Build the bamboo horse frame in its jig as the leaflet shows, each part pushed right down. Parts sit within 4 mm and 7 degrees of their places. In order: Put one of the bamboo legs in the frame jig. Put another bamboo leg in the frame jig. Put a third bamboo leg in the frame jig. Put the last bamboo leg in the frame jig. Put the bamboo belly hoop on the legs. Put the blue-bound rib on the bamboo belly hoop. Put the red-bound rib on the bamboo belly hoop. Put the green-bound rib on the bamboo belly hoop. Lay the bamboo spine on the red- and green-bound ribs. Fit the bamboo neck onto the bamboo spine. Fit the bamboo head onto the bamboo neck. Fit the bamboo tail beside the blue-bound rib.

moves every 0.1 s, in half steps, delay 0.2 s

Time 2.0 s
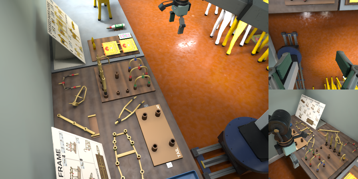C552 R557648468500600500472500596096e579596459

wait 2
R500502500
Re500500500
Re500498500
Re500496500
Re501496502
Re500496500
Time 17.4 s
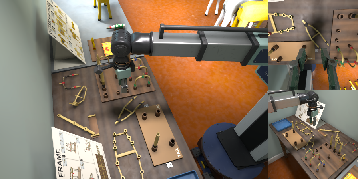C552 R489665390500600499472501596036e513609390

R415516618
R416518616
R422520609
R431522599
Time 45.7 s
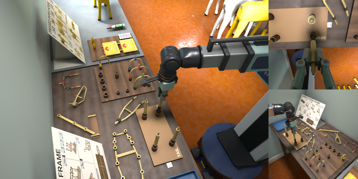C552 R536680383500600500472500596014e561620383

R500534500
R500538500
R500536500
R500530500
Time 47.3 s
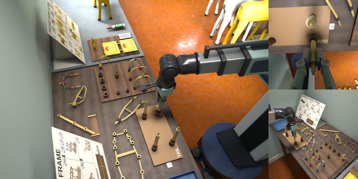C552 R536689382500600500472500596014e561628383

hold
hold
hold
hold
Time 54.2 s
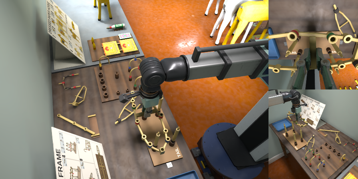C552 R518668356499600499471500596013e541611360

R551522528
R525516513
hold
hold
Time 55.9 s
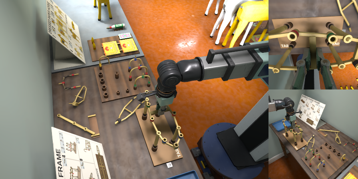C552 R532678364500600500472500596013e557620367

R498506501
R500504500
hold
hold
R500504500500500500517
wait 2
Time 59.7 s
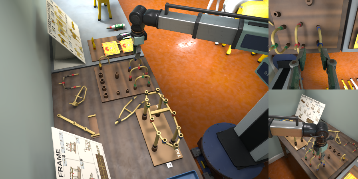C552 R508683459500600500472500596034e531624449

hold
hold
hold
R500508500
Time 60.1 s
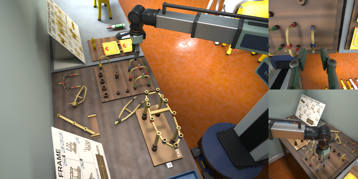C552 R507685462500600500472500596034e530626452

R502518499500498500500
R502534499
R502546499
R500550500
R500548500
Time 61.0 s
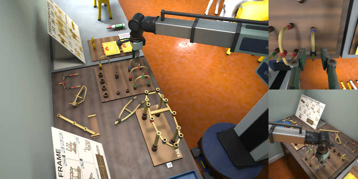C552 R507696462500600500471500596034e530635452

hold
R500500500500500500466
R500500500
hold
hold
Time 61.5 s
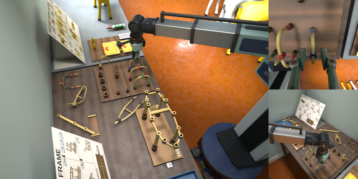C552 R507697462500600500471500596034e530636452

hold
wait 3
R500490500
R500476500
R500454500
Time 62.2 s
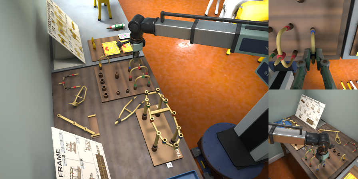C552 R507697462500600500471500596012e530636452

R500436496
R507418482
R516406461
R526400437
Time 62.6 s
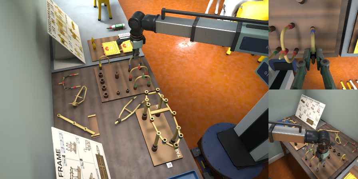C552 R507691462500600500471500596012e530631452

R532400417
R537406402
R538414395
R538422389
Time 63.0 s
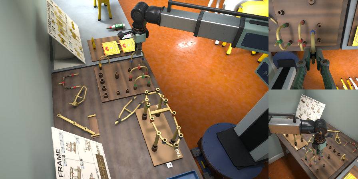C552 R511674452500600500471499596012e536614440

R538428384
R536436380
R537442376
R535448372
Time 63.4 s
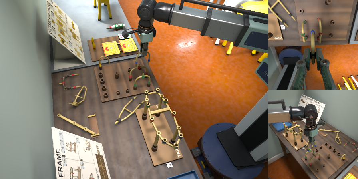C552 R517661434500600501472499596012e542604424

R534452370
R533458367
R532464365
R529472364
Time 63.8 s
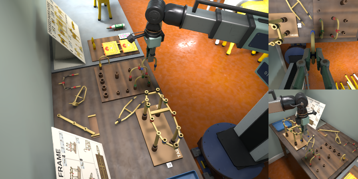C552 R523653416500600501471499596012e547598411

R529476364
R529482362
R529488362
R528492360
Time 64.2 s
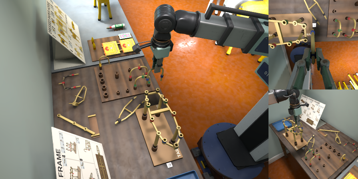C552 R528648394500600501471499596012e553594392

R528496360
R530500359
R530504359
R532508360
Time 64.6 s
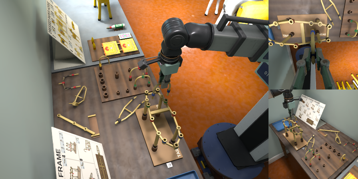C552 R532646371500600501471499596012e557593373

R531510363
R531514374
R529516388
R523516416
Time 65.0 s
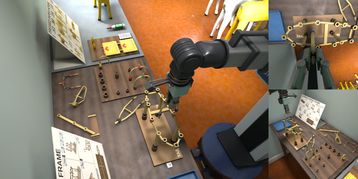C552 R538647346500600501471499596012e563594350

R515514444
R509510470
hold
hold
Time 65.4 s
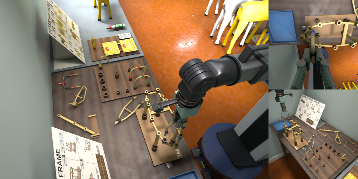C552 R542650333500600500471499596012e565596341

hold
hold
R497506499
R497512497
R495516498
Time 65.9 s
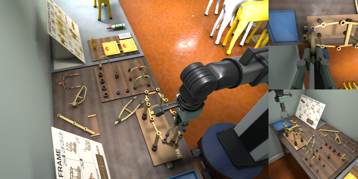C552 R542650332500600500471500596012e565596341

R497518499
R498518501
R500520500
R500524500
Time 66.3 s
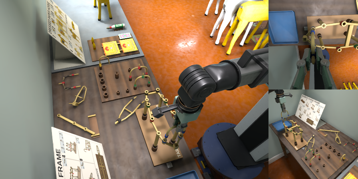C552 R542653331500600500471500596012e565599340

R500526500
R500524500
R500516500
hold
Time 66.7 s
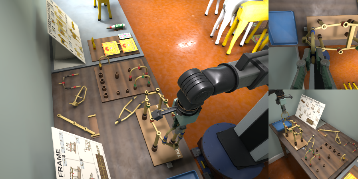C552 R542656331500600500471500596012e565601340

hold
hold
hold
hold
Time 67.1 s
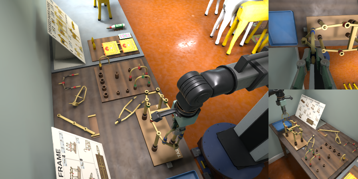C552 R542658331500600500471500596012e565603340

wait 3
R502502499500500500510
R502502499500500500505
hold
R500500500
R500500500500500500508
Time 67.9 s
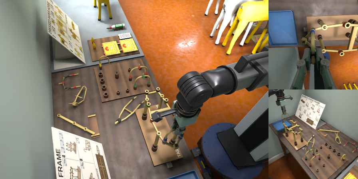C552 R542658331500600500471500596017e565603340

hold
hold
hold
hold
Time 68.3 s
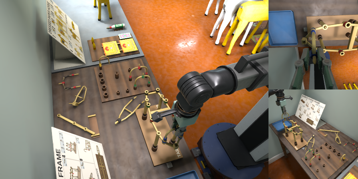C552 R542658331500600500471500596022e565603340

hold
hold
hold
R500498500
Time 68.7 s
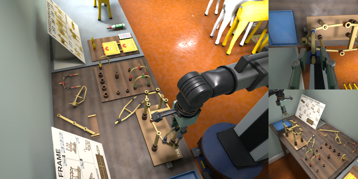C552 R542658331500600500471500596030e565603340

R500488500
R500474500
R500454500
R499436503500500500504
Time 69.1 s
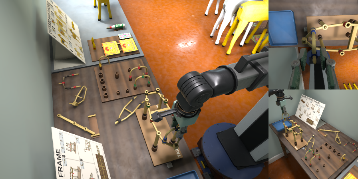C552 R542658331500600500471500596030e565602340

R499436507
R495446515
R490460539
R482472566
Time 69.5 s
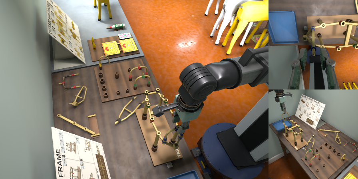C552 R542648332500600500471500596034e565593341

R475486600
R469500622
R467514633
R468526635
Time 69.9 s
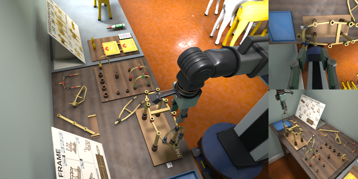C552 R539644340500600500471500596034e563591348

R470536634
R469544632
R468552631
R469558628
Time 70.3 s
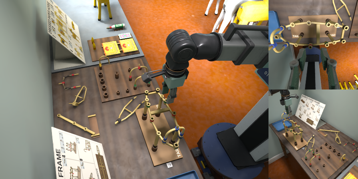C552 R534647362500600500471500596034e558593366

R471562627
R470562625
R470564625
R470566624
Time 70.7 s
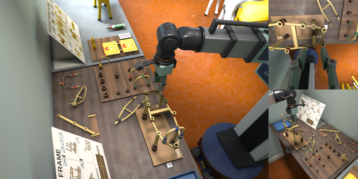C552 R529656383500600500471500596034e554601383

R470566625
R470566625
R469562626
R469560626
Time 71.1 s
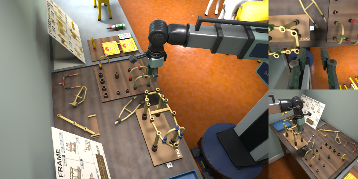C552 R524666403500600500471500596034e549610400

R467556627
R467554627
R466546621
R469538606
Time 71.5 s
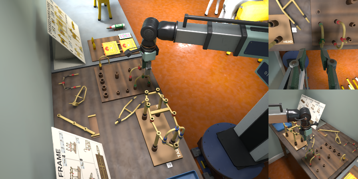C552 R518677426500600500471500596034e541620422

R476528582
R482522555502502499500
R491514530
hold
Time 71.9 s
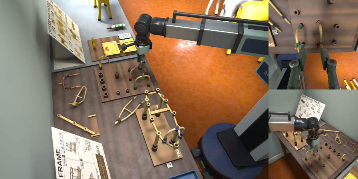C552 R513683441500600500471500596034e537624433

R500502504500500500500
hold
hold
hold
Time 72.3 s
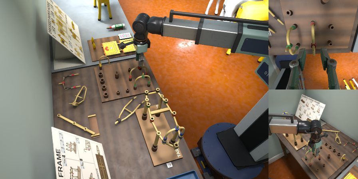C552 R512685445500600500472500596034e535626437

R500512500
R500528500
R500548500
R498560501
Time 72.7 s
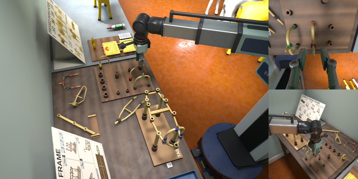C552 R512687445500600500472500596034e535627437

R498556501
R500544500
R500526500
hold
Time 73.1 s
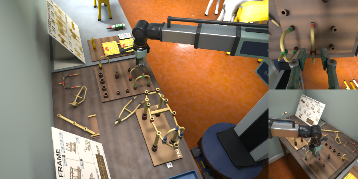C552 R512695445500600500472500596034e535633437

hold
R500500500500500500466
hold
hold
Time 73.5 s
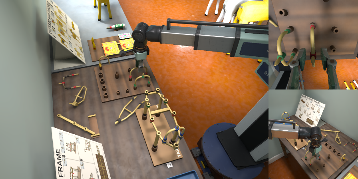C552 R512697445500600500472500596034e535636437

hold
hold
hold
hold
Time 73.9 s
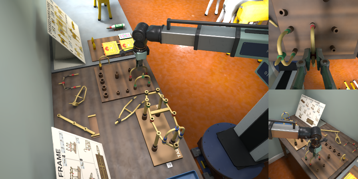C552 R512697445500600500472500596012e535636437

hold
R500488500
R500474500
R500452500
R500434496
R504410483
R508394466
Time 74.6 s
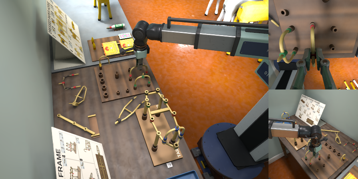C552 R512693445500600500472500596012e535633437

R512388441
R517394417
R520404398
R523414384
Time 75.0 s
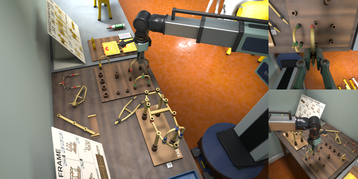C552 R513678441500600500472500596012e536619433

R526424376
R526434372
R528442366
R529448364
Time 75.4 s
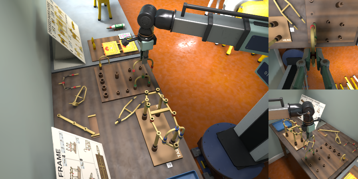C552 R517661421500600500472500596012e542604413

R530454361
R532460360
R534466360
R534472360
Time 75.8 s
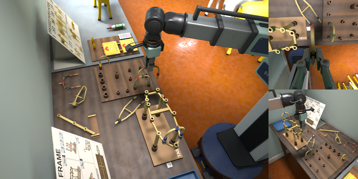C552 R522653399500600501472499596012e547598394

R536478359
R539484360
R540494368
R537502382
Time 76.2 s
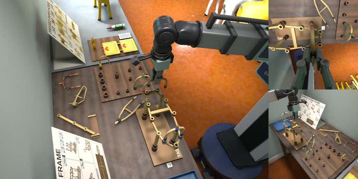C552 R527648376500600501472499596012e553594375

R530510411
R521514441
R511512469
R505508487500500500500
